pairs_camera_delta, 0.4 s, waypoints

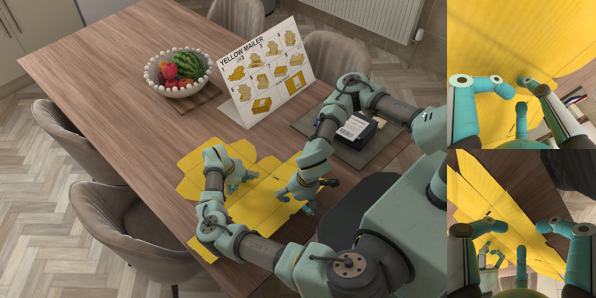R 230 160 1200, -1 52 86, -46 76 -47, 49, tips 0 -32 133, 29 16 132, -28 16 132. L 71 110 1369, 40 34 85, -41 -77 50, 10, tips 0 -1 146, 17 -10 109, -16 -10 108. Base. Camera 1127, -9 -65 -75

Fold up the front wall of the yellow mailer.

R: position x=-54 y=-89 z=-22 rotation rx=+0.3 ry=+0.0 rz=+0.6 grip=-10 thumb thumb_x=+0 thumb_y=+0 thumb_z=+1 index index_x=-14 index_y=-6 index_z=-5 middle middle_x=+0 middle_y=+0 middle_z=+0 | L: position x=+3 y=+14 z=+12 rotation rx=-1.0 ry=-0.1 rz=+0.2 grip=+12 thumb thumb_x=+0 thumb_y=+19 thumb_z=+8 index index_x=+0 index_y=+0 index_z=-1 middle middle_x=+0 middle_y=+0 middle_z=+0 | base forward=+0 left=+0 turn_left=+0.0
